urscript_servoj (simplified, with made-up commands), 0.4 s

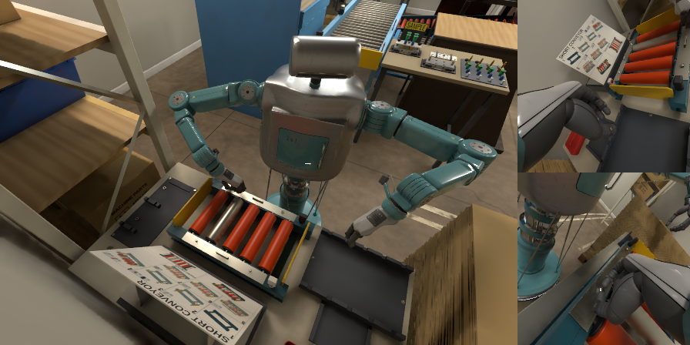R joints 43 75 -58 126 96 -53 -51, 323 -229 74, 0 1 -100, 2 100 1, 4, tips 18 33 107, 18 58 109, 6 45 62. L joints 102 68 -87 114 93 -58 2, 479 241 247, 0 -1 -100, -71 70 -1, 20, tips 15 -29 125, 21 -64 125, 4 -64 125. Torso joints 306. Base. Camera 897 58 941, -62 -20 -76, -31 95 1
right: servoj([0.7473, 1.3080, -1.0154, 2.2007, 1.6736, -0.9268, -0.8961])
right: rq_move(246)
right: set_thumb([0.018, 0.033, 0.107])
right: set_index([0.018, 0.058, 0.109])
right: set_middle([0.006, 0.045, 0.062])
left: servoj([1.7737, 1.1841, -1.5180, 1.9980, 1.6263, -1.0183, 0.0427])
left: rq_move(202)
left: set_thumb([0.015, -0.029, 0.125])
left: set_index([0.021, -0.064, 0.125])
left: set_middle([0.004, -0.064, 0.125])
set_torso([0.306])
set_base([0.000, 0.000, 0.0000])

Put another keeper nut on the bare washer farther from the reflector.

right: servoj([0.7467, 1.3079, -1.0158, 2.2004, 1.6727, -0.9259, -0.8958])
right: rq_move(207)
right: set_thumb([0.017, 0.023, 0.107])
right: set_index([0.017, 0.070, 0.108])
right: set_middle([0.006, 0.043, 0.069])
left: set_thumb([0.015, -0.029, 0.124])
set_base([0.000, 0.000, -0.0004])
